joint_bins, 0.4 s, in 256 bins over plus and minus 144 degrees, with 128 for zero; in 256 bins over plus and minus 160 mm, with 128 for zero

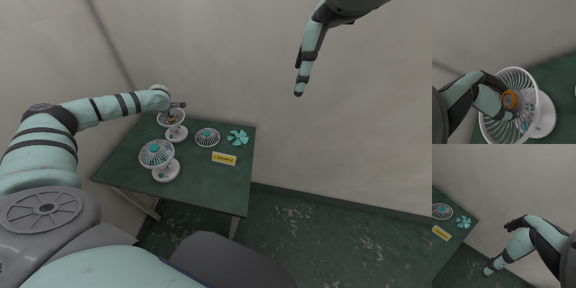R joints 142 50 -89 106 -108 97 -124, 405 -2 467, 0 0 -100, 100 0 0, 81, tips 13 -10 103, 18 89 104, 3 90 105. L joints 56 76 -62 89 70 -76 101, 555 462 114, 0 -1 -100, -75 -66 1, 44, tips 13 -10 105, 17 -67 105, 3 -67 105. Torso joints 271. Base. Camera 117 33 594, 58 26 -77, 37 -93 -4

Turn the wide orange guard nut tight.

128 128 128 128 128 128 128 255 128 128 128 128 128 128 128 128 128 135 116 126 114 145 96 170 139 128 128 128 128 128 128 128 128 128 128 128 128 128
